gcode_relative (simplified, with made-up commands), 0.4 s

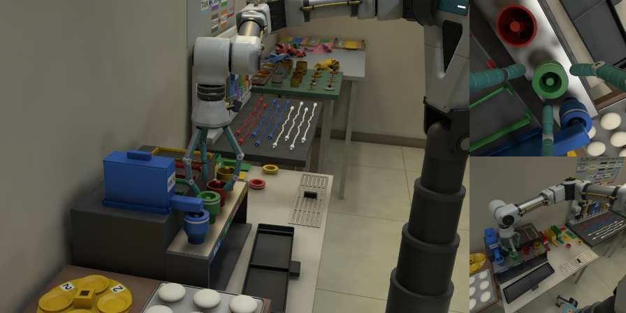R 586 -4 229, 0 0 -100, -9 100 0, 65, tips 0 -39 200, 33 19 199, -33 20 200. Base. Camera 765 1079 742, -20 -91 -37, -98 20 3

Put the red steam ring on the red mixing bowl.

G91 G1 X-39.2 Y-76.1 Z5.5 A0.0 B0.0 C0.0 S64.7
